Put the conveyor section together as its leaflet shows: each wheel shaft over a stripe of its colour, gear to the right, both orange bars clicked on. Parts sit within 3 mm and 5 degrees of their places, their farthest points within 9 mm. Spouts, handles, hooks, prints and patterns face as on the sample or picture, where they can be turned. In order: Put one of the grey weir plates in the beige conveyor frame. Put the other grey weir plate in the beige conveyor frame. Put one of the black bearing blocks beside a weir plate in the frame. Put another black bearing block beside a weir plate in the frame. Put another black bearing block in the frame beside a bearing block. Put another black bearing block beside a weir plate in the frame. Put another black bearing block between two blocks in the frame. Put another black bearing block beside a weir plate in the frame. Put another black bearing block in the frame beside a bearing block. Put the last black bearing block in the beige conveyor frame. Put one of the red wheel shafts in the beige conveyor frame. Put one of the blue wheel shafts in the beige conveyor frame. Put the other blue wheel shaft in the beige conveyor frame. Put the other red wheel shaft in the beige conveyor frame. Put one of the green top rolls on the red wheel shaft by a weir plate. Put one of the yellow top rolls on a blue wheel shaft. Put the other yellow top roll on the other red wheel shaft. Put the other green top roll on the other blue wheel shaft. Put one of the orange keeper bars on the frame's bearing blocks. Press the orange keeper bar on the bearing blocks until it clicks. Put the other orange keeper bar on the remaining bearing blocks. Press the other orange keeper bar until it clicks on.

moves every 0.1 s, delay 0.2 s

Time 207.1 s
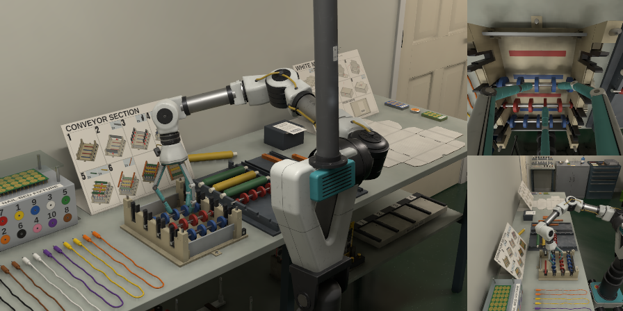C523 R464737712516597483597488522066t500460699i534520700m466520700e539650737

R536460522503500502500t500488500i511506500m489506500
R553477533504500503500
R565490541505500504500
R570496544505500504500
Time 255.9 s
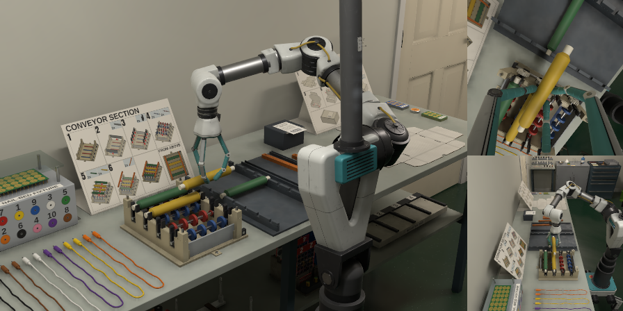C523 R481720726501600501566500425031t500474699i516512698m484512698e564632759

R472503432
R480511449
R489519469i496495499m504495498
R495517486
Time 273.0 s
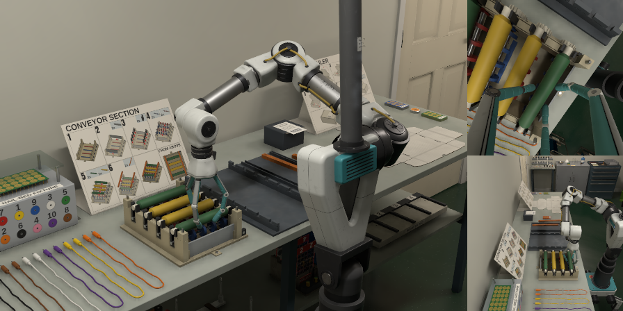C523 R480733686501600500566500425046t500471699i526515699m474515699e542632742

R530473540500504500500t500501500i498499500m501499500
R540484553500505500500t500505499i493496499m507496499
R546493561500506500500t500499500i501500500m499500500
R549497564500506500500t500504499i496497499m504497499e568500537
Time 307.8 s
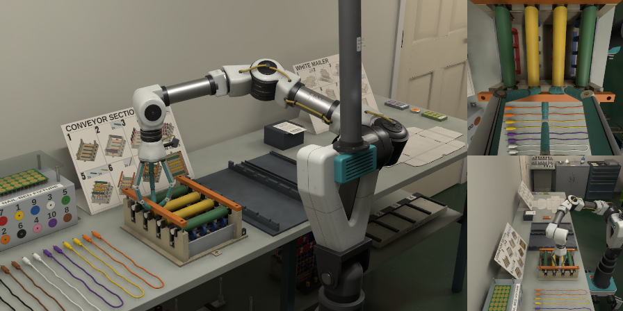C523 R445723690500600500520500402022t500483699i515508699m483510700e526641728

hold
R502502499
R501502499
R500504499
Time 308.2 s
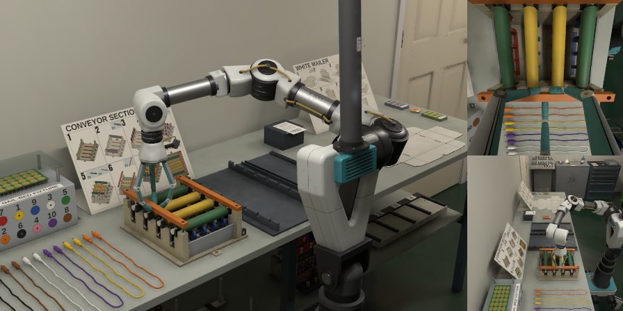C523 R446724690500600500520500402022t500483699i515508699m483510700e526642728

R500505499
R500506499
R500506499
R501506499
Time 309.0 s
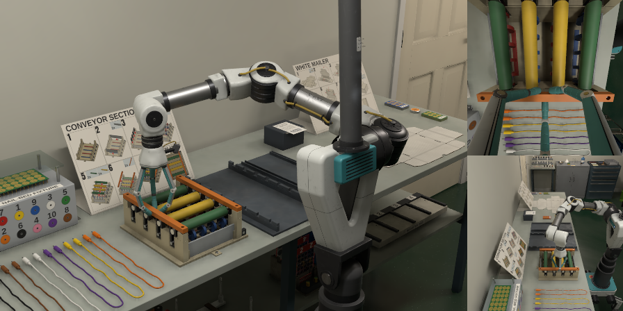C523 R446728690500600500520500402022t500483699i514508698m483509700e526643729

hold
hold
Rt500501500i499500500m503499499
Rt500499500i500500499m500500501
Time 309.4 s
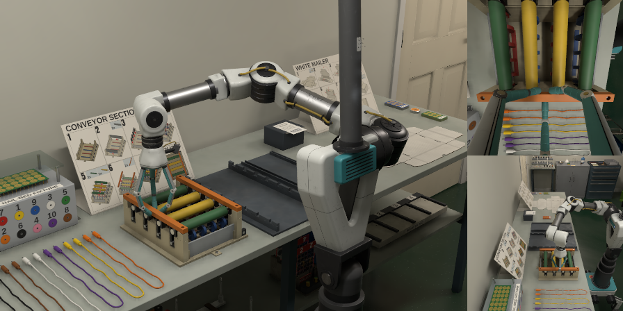C523 R446728690500600500520500402022t500483699i514508699m483510700e526643729

Ri501501500m499500500
Rt500498500i502501500m499501500
Rt500497500i502502500m498501499
Rt500497500i503502500m498501500
Rt500495500i504503500m497502500
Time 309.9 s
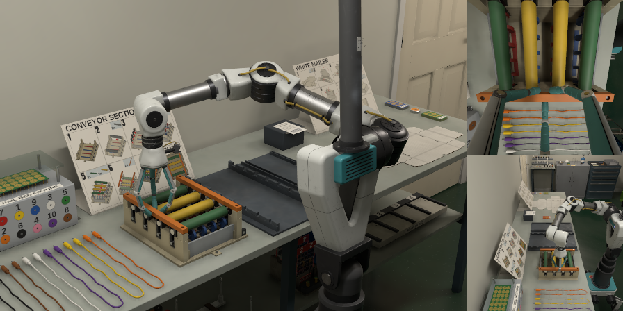C523 R446728690500600500520500402024t500482699i515508698m481510700e526643729

Ri504502501m498501500
Ri503502501
hold
hold
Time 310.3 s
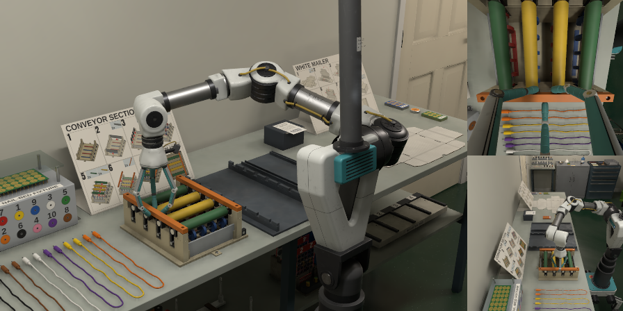C523 R446728690500600500520500402034t500477699i519511699m479512700e526643729

hold
R500493499
R500487498t500502500i498499500m503499500
R499486497t500504500i496498500m505497500
R498490496t500504500
R498494496t500504500i496498500m505497500
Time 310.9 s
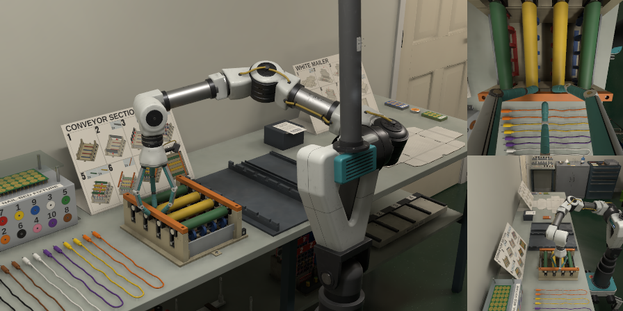C523 R446727690500600500520500402034t500476699i520512699m479512700e526643729

Rt500504500i496498500m505497500
Rt500504500i496498500m505497500
Rt500504500i496498500m505497500
Rt500504500i496497500m505497500
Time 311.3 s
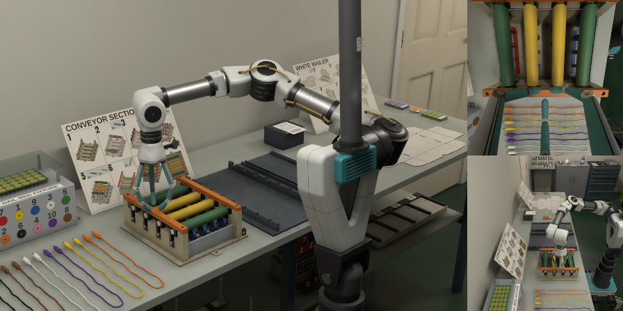C523 R445724689500600500520500402022t500482699i515509699m485508700e525642727

Rt500504500i496497500m505497500
Rt500504500i496497500m505497500
Rt500504500i496498500m505497500
Rt500504500i496498500m505498500
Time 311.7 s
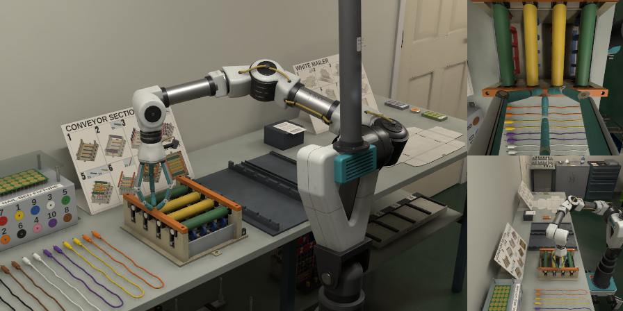C523 R445724689500600500520500402010t500487699i510506699m492505700e525642727

Rt500504500i496498500
Rt500504500i495498500
Rt500505500i495498500m502499499
Rt500505500
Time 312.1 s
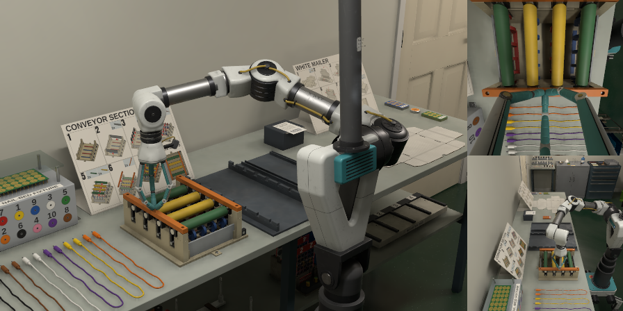C523 R445724689500600500520500402000t500493699i506503700m496503701e525642727

Rt500505498i493496496m508495496
Ri492495496
Rt500505498
hold
Rm508496497
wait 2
R501503499
R501507499
R500511499
R500514499t500505498m507496497
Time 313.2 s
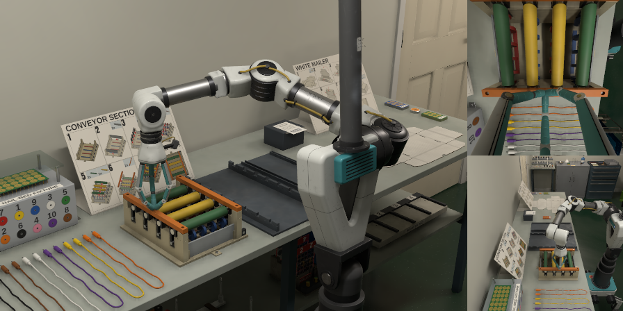C523 R445724689500600500520500402000t500494700i505503700m496503700e525642727

R500517499t500511496i485492494m515492494
R500521499t500525489i468482483m532482483
R500524500t500537480i453474469m546473469
R500527500t500538480i453473468m547473468
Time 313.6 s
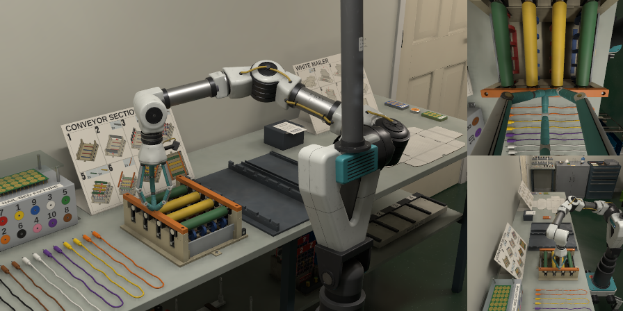C523 R445725689499600500520500402000t500494699i505502699m496502699e525643728

R500527499
R500527499
hold
Rt500500502i498499502m501499502
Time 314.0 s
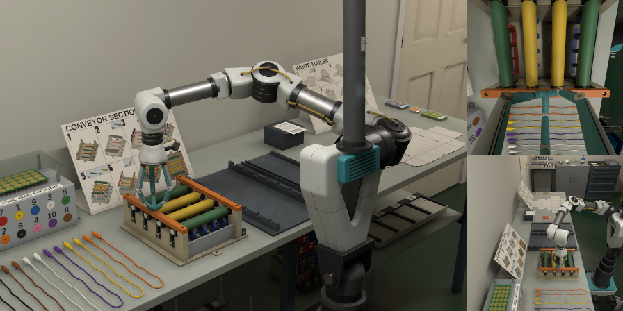C523 R445725689498600500519500402000t500496698i504502698m497502698e525643728

hold
hold
R500519499
R500511500t500494502i505503502m494503502
R500505500t500486501i509506501m488507501
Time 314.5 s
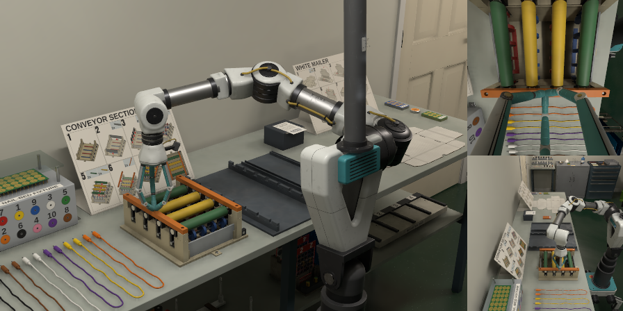C523 R445725689499600500519500402000t500495698i504502698m496502698e525644727

R500499500t500478501i514509501m481511501
R502496501t500473502i516510502m477513502
R504494501t500477502i516510502m481511502
R504495501t500491501i512507502m498501501
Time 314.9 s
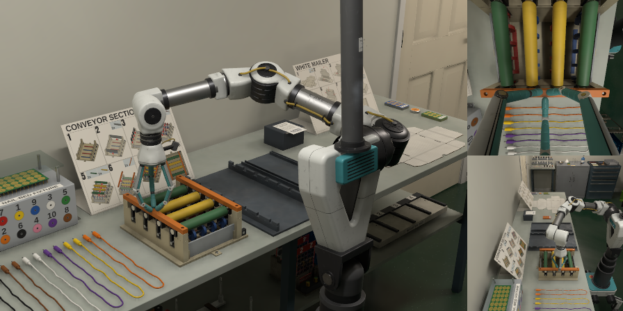C523 R445725689500600500520500402020t500482698i512507698m483510699e525643727

Rt500505500i505503501m505497500
Rt500509500i498499500
Rt500508500i496497500
Rm502499500
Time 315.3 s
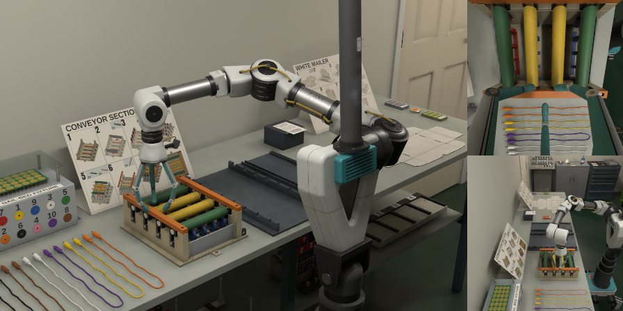C523 R446724690500600500520500402044t500470700i525515700m477513700e526642728

Ri498499500
hold
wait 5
R500505498
R500509498
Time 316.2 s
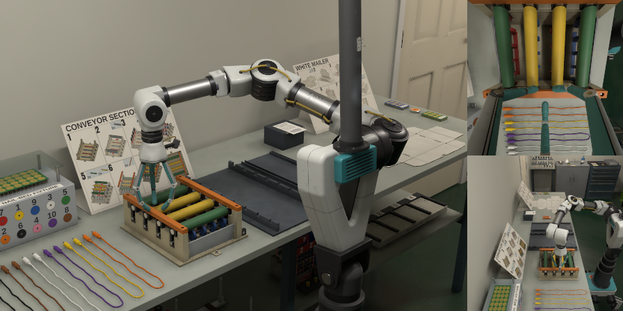C523 R446724690500600500520500402035t500476700i521512700m480512700e526642728

R500512498
R500512498
hold
R501504499
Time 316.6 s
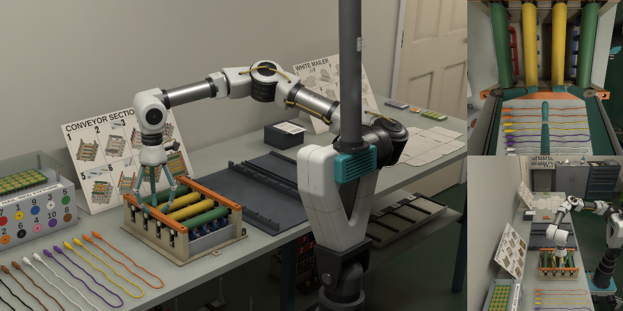C523 R446726690500600500520500402035t500476700i521512700m480512700e525643728

hold
hold
hold
Rt500506500i495497500m505497500
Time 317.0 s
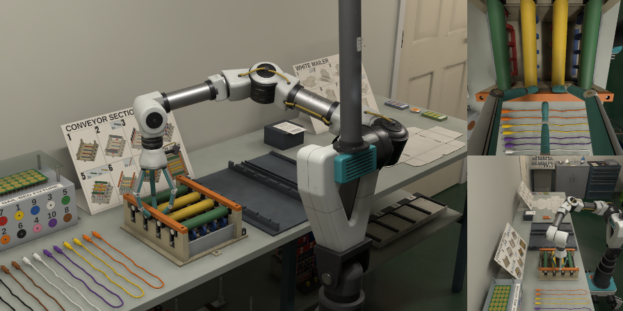C523 R446729690500600500520500402034t500476700i520512700m480512700e525644728

Rt500511500i491494500m509495500
Rt500504499i495497499m505497499
Rt500502499i496498498m505497498
hold
Rt500504499i496499499m506496498
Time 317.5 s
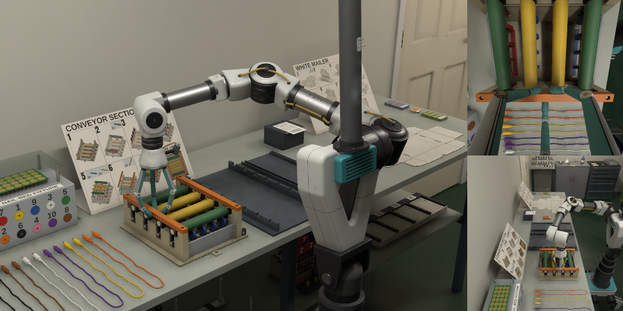C523 R446729690500600500520500402023t500483700i515508700m483510700e525644729

hold
hold
hold
Ri496500499
hold
hold
R500496499
R500494499
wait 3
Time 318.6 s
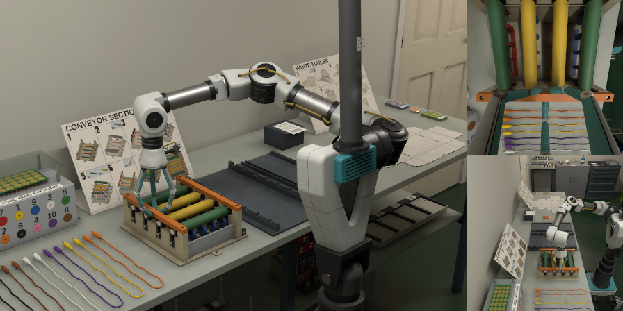C523 R446728690500600500520500402022t500483699i515508699m483510700e525644729

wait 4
Rt500501500i498500500m503497499
Rt500499500i500500499m499500500
Ri501501500
Rt500498500i502501500m499501500
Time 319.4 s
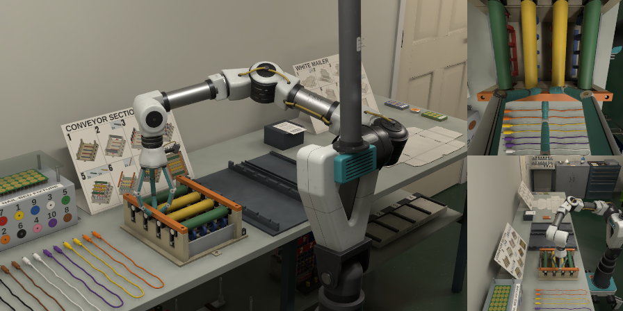C523 R446728690500600500520500402022t500483699i515508699m483510700e525643728

R500498499t500498500i502502500m498501500
Rt500497500i503502500m497502500
Rt500495500i504503500m497502500
hold
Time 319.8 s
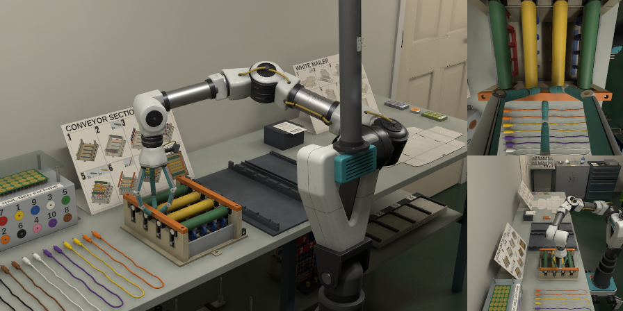C523 R446727690500600500520500402026t500481699i517509699m482510700e525643728

Ri502502500
hold
hold
hold
R501487498
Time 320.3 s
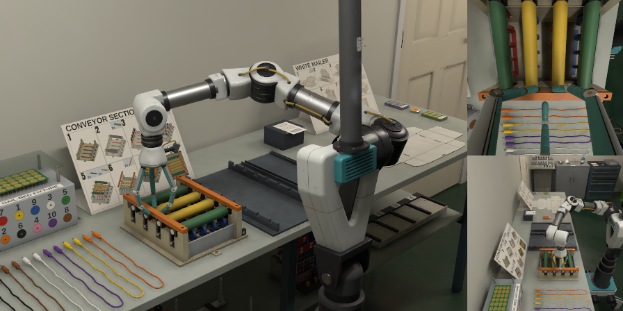C523 R446727690500600500520500402035t500476699i521512699m479512700e525643728

R503474497t500497500i503502500m498501499
R506461493t500492500i507504500m493504499
R511454487t500487500i512507500m488507500
R518451479t500486500i512507500m487507500
R523451474m492505500
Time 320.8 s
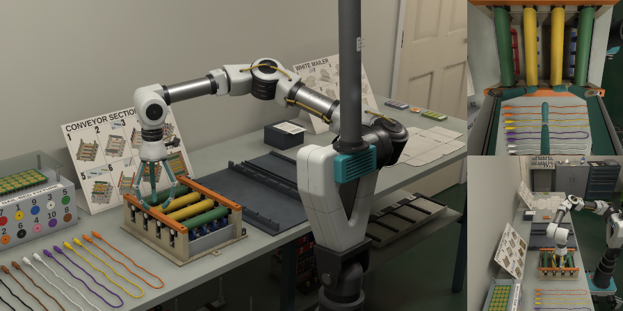C523 R446721689500600500520500402041t500472699i524514699m477513699e526640728

R524456473
R521464477
R513477485
R507488492
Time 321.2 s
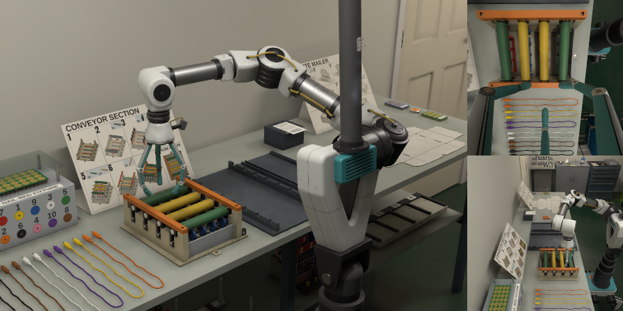C523 R452705682500600500520500402069t500459699i535520699m465521699e530631727

hold
hold
hold
hold
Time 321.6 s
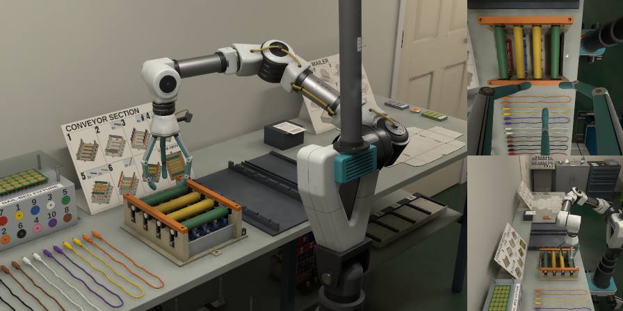C523 R456700678500600500520500402069t500459699i535520699m465521699e531627726

hold
hold
hold
hold
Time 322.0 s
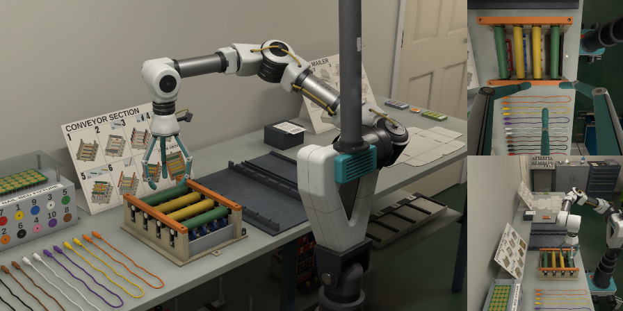C523 R456700678500600500520500402069t500459699i535520699m465521699e531627726

hold
hold
hold
hold
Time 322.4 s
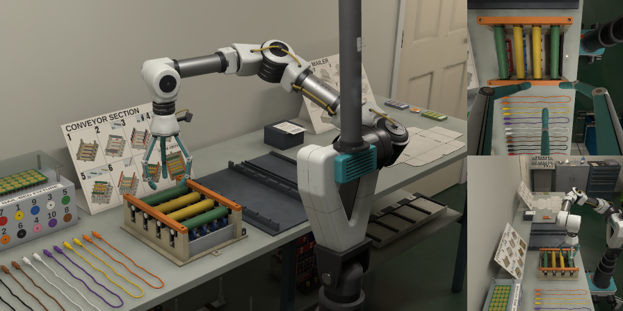C523 R456700678500600500520500402069t500459699i535520699m465521699e531627726

done
